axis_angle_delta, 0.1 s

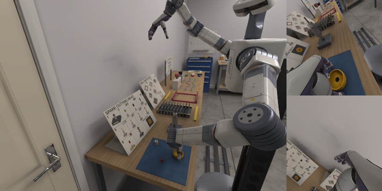R 565 3 648, 0 0 -100, 100 0 0, 96, tips 15 -12 123, 21 106 124, 4 106 125, -13 107 122, -28 104 102. L 365 319 24, -9 -3 -100, -26 97 -1, 46, tips 15 -5 125, 15 -88 125, 7 -44 74, -10 -40 66, -21 -39 60. Camera 293 946 630, 37 -85 -37, -93 -37 -5

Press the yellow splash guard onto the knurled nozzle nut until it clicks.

right position: 0.0 0.0 0.0; rotation: 0.12 -0.18 0.98 0.1
left position: 0.0 0.0 0.0; rotation: 0.30 -0.93 0.22 0.2; gripper: 4.6; thumb: 0.0 0.0 0.0; index: 0.0 0.0 0.0; middle: 0.0 0.0 0.0; ring: 0.0 0.0 0.0; little: 0.1 0.0 0.0
